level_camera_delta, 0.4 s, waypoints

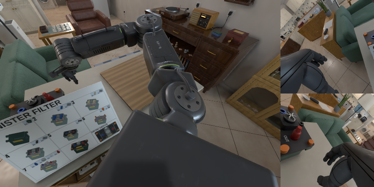R -333 363 368, -1 100 1, -84 -1 54, 33, tips 12 16 104, 20 62 105, 5 62 105, -8 34 54, -18 33 48. L -521 165 -84, 0 100 0, 89 0 -45, 81, tips 13 10 103, 18 -89 104, 3 -90 105, -11 -90 102, -24 -88 86. Base. Head -63 52. Camera 1409, 0 78 62, 100 0 0

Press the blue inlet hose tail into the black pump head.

R645534580500513499499t500500500i500500500m500500500r500500500l501500502 L500500500 B500500500 E501500
